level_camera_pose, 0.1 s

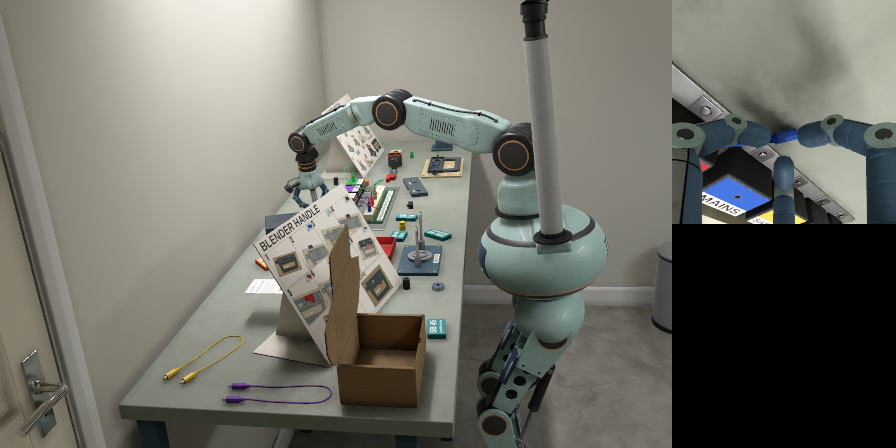R -135 732 2161, 4 99 15, -22 -14 96, 26, tips 0 -21 132, 18 11 132, -18 10 132. Base. Camera 1629, -3 34 94, 100 9 0
R466683790504599515478486596026t500500500i500500500m500500500 B500500500

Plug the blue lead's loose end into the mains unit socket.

R468686793502600509474492596026
